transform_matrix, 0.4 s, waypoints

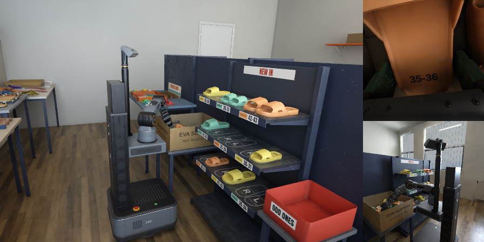R 463 452 583, 43 -1 -90, -3 -100 -1, 94. Base. Camera -403 -1671 1375, 39 88 -27, 92 -40 3
matrix: 0.901 -0.031 0.433 0.463 -0.032 -0.999 -0.005 0.452 0.433 -0.009 -0.901 0.583; gripper: 0.094
base: 0.000 0.000 0.000

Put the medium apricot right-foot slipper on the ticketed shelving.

matrix: 0.821 -0.384 0.423 0.491 -0.431 -0.902 0.019 0.442 0.374 -0.198 -0.906 0.657; gripper: 0.091
